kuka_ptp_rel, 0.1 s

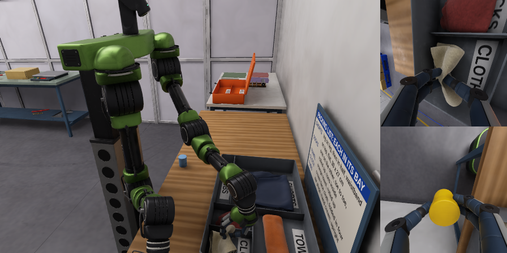R joints 51 -3 126 -16 -85 -158, 301 -548 151, 0 0 -100, -22 97 0, 39, tips 0 -29 145, 12 25 146, -12 29 146. L joints -51 48 41 -10 -81 -128, 451 -282 104, -46 0 -89, 89 1 -46, 0, tips 0 7 143, 12 -11 147, -12 -9 146. Torso joints 658. Base. Camera 510 -933 849, -24 87 -42, 97 25 -5

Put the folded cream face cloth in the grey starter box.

R: GRIP(24.1)
L: PTP_REL {A1 0.10, A2 0.16, A3 -0.64, A4 -0.36, A5 0.90, A6 0.14}
